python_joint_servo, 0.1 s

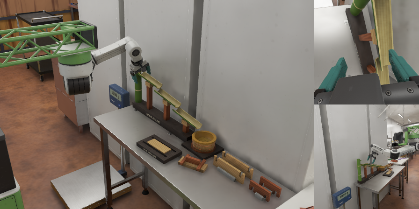R joints -73 78 71 93 -60 -89 -103, 860 271 300, 40 21 -89, 92 -5 39, 92. Torso joints 506. Camera -197 -1295 1048, 54 72 -45, 80 -60 1
arm.servo_j([-1.272, 1.356, 1.245, 1.631, -1.041, -1.559, -1.801])
arm.gripper.move(0.092)
torso.move(0.506)

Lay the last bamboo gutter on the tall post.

arm.servo_j([-1.290, 1.349, 1.244, 1.678, -1.045, -1.582, -1.824])
arm.gripper.move(0.094)
